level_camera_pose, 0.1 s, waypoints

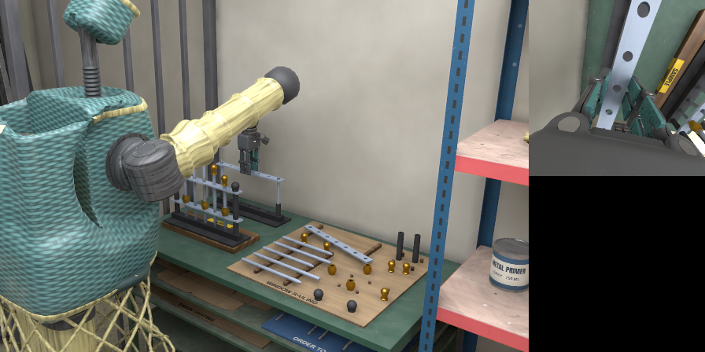R -58 723 2143, -1 100 0, -63 0 -77, 30. Base. Camera 915, 0 33 94, 100 0 0
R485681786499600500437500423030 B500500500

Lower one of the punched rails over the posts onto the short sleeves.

R485691786500600500436500423020
